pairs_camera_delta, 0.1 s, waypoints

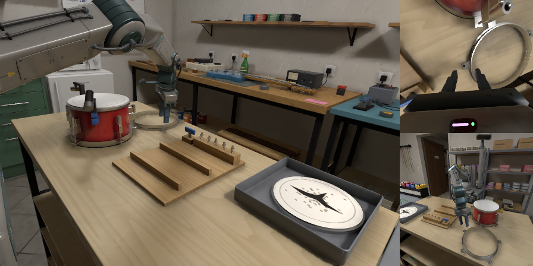R -143 -65 983, -14 83 54, -43 -54 72, 42. Base. Camera 381, 6 -93 -37

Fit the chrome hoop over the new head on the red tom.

position x=+0 y=+4 z=+0 rotation rx=-0.2 ry=+0.0 rz=+0.0 | base forward=+0 left=+0 turn_left=+0.0
